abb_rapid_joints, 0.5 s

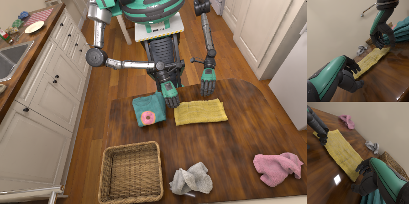R joints 46 28 -98 105 -4 -67 87, 370 22 816, 14 3 -99, 96 26 14, 39, tips 15 20 125, 21 74 125, 4 74 125, -13 74 122, -28 77 110. L joints -37 13 1 109 104 -15 -98, 340 193 815, 53 -20 -82, -78 27 -57, 28, tips 15 -25 124, 21 -68 125, 4 -68 126, -13 -69 121, -28 -71 110. Torso joints 371. Base. Camera 853 16 1556, -56 -13 -82, 7 98 -20
T_ROB_R: MoveAbsJ [46.5,28.2,-98.1,104.6,-4.3,-66.5,87.3], vmax, fine, tool0;
T_ROB_R: g_MoveTo 39.3;
T_ROB_R: Set_thumb [14.5,19.5,124.7];
T_ROB_R: Set_index [21.2,73.8,125.3];
T_ROB_R: Set_middle [3.6,73.8,125.1];
T_ROB_R: Set_ring [-12.9,74.0,121.8];
T_ROB_R: Set_little [-27.6,76.8,109.6];
T_ROB_L: MoveAbsJ [-37.4,13.0,0.9,109.1,104.1,-15.3,-97.8], vmax, fine, tool0;
T_ROB_L: g_MoveTo 28.1;
T_ROB_L: Set_thumb [14.8,-25.3,124.4];
T_ROB_L: Set_index [20.7,-68.5,125.5];
T_ROB_L: Set_middle [4.3,-68.4,125.6];
T_ROB_L: Set_ring [-12.7,-69.0,121.5];
T_ROB_L: Set_little [-27.7,-70.9,109.6];
Set_torso [371.0];
Set_base [0.0,0.0,0.0];

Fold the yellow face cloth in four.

T_ROB_R: MoveAbsJ [46.5,28.2,-98.1,103.6,-2.8,-65.0,86.3], vmax, fine, tool0;
T_ROB_R: g_MoveTo 39.4;
T_ROB_R: Set_thumb [14.6,19.4,124.8];
T_ROB_R: Set_index [21.3,73.9,125.3];
T_ROB_R: Set_middle [3.6,73.9,125.1];
T_ROB_R: Set_ring [-12.8,74.2,121.8];
T_ROB_R: Set_little [-27.5,77.0,109.6];
T_ROB_L: g_MoveTo 28.0;
T_ROB_L: Set_thumb [14.9,-25.1,124.5];
T_ROB_L: Set_index [20.7,-68.5,125.4];
T_ROB_L: Set_middle [4.3,-68.5,125.6];
T_ROB_L: Set_ring [-12.7,-68.3,121.5];
T_ROB_L: Set_little [-27.7,-71.1,109.6];
